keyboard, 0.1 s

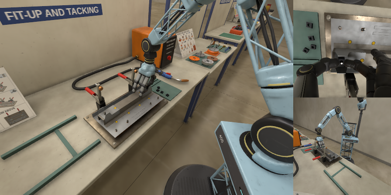R 30 528 746, -3 100 -4, -64 -5 -76, 11, tips 0 -20 158, 30 94 176, 0 15 160, -30 95 176. Base. Camera 1433, 3 64 77, 100 -5 0

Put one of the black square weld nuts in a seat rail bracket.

> x11 thumb 0 -1 1 middle 0 3 2
